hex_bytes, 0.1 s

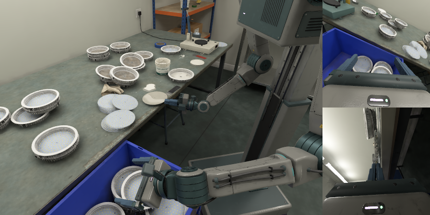R 27 644 935, -97 0 25, 0 100 0, 1. L -98 512 340, -79 47 39, 31 -24 92, 110. Camera 1412, 0 59 81, 100 1 0

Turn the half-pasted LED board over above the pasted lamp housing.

7FC7F6801800800800FFF800800800800800800000
